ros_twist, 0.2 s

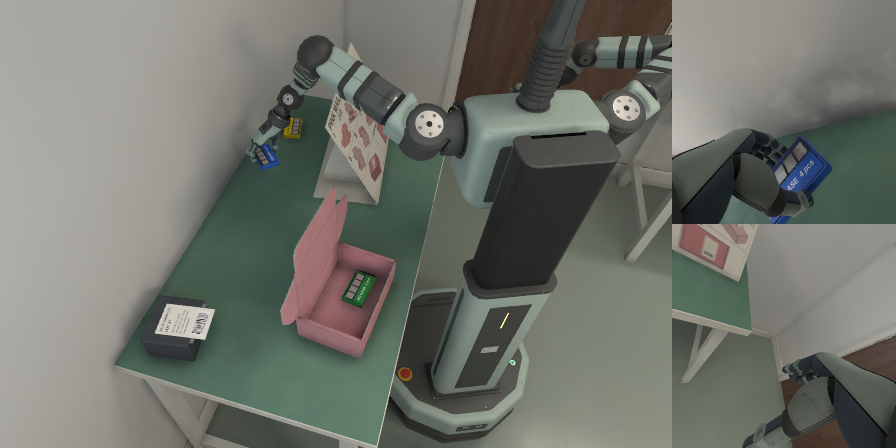R 454 -209 905, -2 1 -100, 94 34 -2, 81, tips 13 -10 103, 18 85 105, 3 89 105, -11 90 102. L 396 584 852, 1 0 -100, 33 -94 0, 51, tips 13 -9 104, 18 -72 105, 3 -72 105, -11 -72 102. Base. Camera -738 492 1830, 65 -7 -76, -11 -99 0

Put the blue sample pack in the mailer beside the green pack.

right_twist: {linear: {x: 0.000, y: 0.000, z: 0.000}, angular: {x: 0.00, y: 0.00, z: 0.00}}
right_gripper: {position: 0.081}
right_thumb: {thumb_x: 0.000, thumb_y: 0.000, thumb_z: 0.000}
right_index: {index_x: 0.000, index_y: 0.000, index_z: 0.000}
right_middle: {middle_x: 0.000, middle_y: 0.000, middle_z: 0.000}
right_ring: {ring_x: 0.000, ring_y: 0.000, ring_z: 0.000}
left_twist: {linear: {x: -0.003, y: -0.001, z: 0.058}, angular: {x: 0.00, y: 0.00, z: 0.00}}
left_gripper: {position: 0.036}
left_thumb: {thumb_x: 0.000, thumb_y: 0.000, thumb_z: 0.000}
left_index: {index_x: 0.000, index_y: 0.000, index_z: 0.000}
left_middle: {middle_x: 0.000, middle_y: 0.000, middle_z: 0.000}
left_ring: {ring_x: 0.000, ring_y: 0.000, ring_z: 0.000}
cmd_vel: {linear: {x: 0.000, y: 0.000}, angular: {z: 0.00}}
